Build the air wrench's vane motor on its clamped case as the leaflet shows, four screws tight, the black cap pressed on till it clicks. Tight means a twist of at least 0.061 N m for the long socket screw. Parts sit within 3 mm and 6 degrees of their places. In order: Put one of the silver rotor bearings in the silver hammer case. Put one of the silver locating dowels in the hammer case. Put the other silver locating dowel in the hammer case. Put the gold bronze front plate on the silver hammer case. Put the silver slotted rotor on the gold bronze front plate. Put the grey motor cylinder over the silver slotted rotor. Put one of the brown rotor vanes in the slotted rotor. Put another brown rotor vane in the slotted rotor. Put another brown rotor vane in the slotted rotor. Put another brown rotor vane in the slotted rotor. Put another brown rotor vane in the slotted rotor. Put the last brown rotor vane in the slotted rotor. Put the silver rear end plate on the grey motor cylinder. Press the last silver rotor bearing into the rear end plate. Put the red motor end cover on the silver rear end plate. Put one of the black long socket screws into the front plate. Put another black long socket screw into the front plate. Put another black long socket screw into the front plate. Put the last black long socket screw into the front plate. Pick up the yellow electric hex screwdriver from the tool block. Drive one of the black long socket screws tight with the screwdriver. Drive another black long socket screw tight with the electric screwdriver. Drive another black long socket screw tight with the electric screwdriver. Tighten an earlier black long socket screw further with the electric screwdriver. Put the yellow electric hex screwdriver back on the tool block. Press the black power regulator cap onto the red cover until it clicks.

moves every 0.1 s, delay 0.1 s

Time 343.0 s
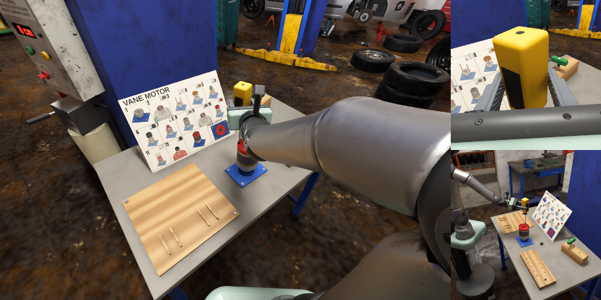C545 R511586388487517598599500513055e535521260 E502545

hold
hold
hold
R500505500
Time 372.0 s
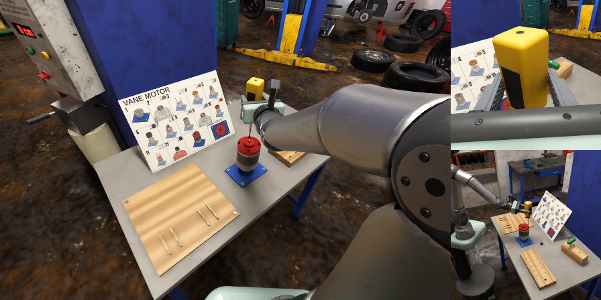C545 R520586396487517598599501513055e536522267 E502545

hold
hold
hold
hold
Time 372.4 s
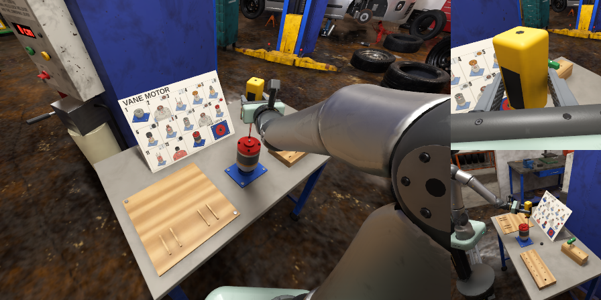C545 R521586396487517598599501513055e536522267 E502545

hold
hold
hold
hold
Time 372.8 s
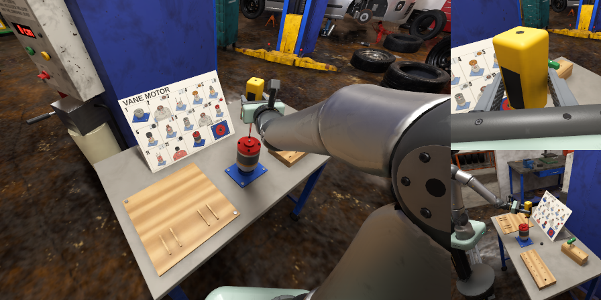C545 R521586396487517598599501513055e536522267 E502545

hold
R500503500499500500500
R500502500
R500502500500500500500
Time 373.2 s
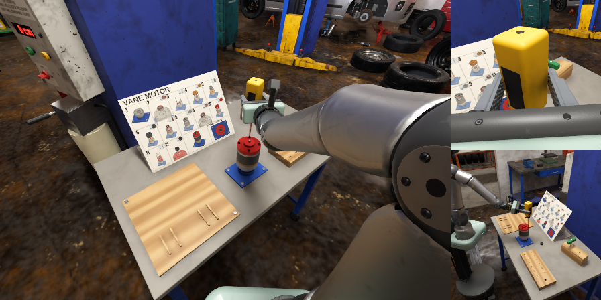C545 R521586396487517598599501513055e536522267 E502545

hold
hold
hold
R500502500
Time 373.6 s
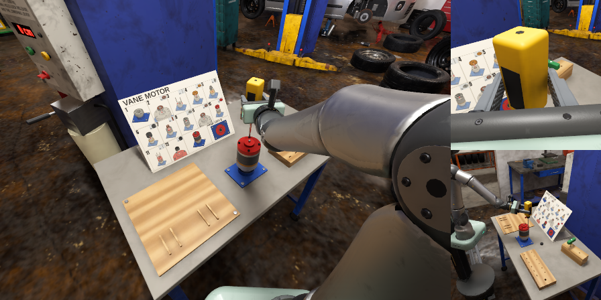C545 R520586396487517598599500513055e536522267 E502545

hold
hold
hold
hold
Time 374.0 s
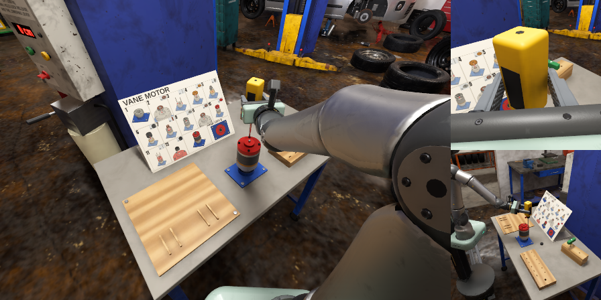C545 R520586396487517598599500513055e536522267 E502545

hold
hold
hold
hold
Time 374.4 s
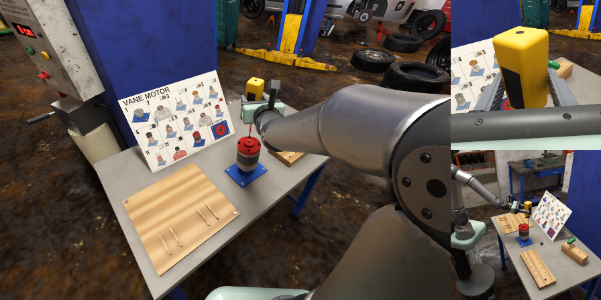C545 R520586396487517598599500513055e536522267 E502545

hold
hold
hold
hold
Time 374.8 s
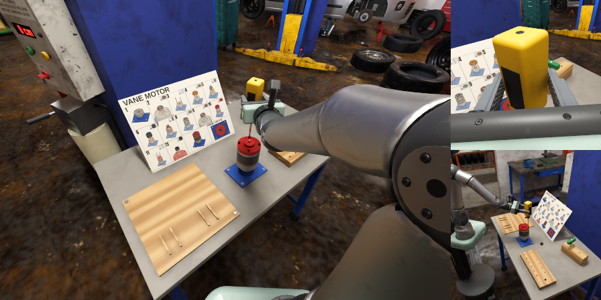C545 R520586396487517598599500513055e536522267 E502545

hold
hold
hold
hold
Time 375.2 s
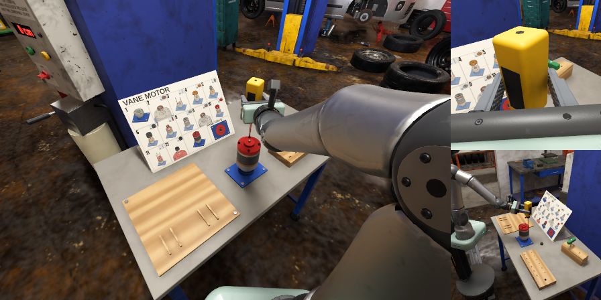C545 R520586396487517598599500513055e536522267 E502545

hold
hold
hold
hold
